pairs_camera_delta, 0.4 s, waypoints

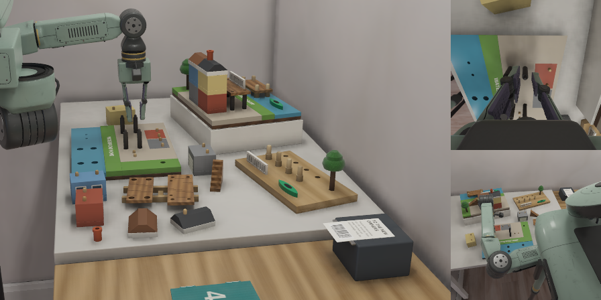R -245 -101 1844, -1 93 36, 98 -7 20, 22. Base. Camera 645, 2 -93 -36

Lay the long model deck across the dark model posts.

position x=+22 y=-7 z=-65 rotation rx=-0.4 ry=+1.1 rz=+0.6 grip=+47 | base forward=+0 left=+0 turn_left=+0.0
